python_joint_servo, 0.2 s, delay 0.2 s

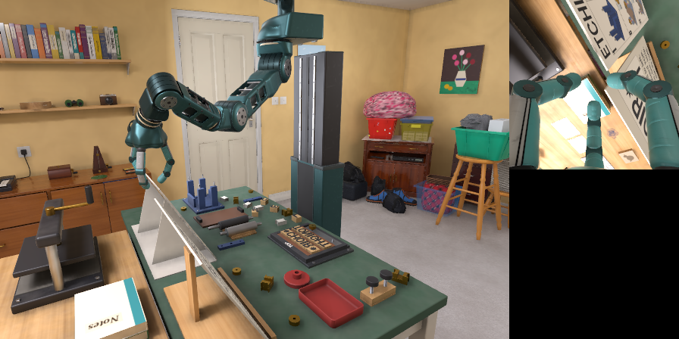R joints -33 59 56 -50 -110 -109, 592 223 299, 2 -12 -99, -52 85 -11, 37, tips 0 -27 152, 23 13 152, -23 14 153. Torso joints 792. Base. Camera 695 1041 526, -43 -86 -26, -89 45 -3
arm.servo_j([-0.583, 1.030, 0.979, -0.880, -1.920, -1.910])
arm.gripper.move(0.037)
arm.move_thumb(0.000, -0.027, 0.152)
arm.move_index(0.023, 0.013, 0.152)
arm.move_middle(-0.023, 0.014, 0.153)
torso.move(0.792)
base.move(0.000, 0.000, 0.000)

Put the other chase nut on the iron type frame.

arm.servo_j([-0.315, 1.011, 0.998, -0.662, -1.801, -2.061])
arm.move_middle(-0.024, 0.013, 0.152)
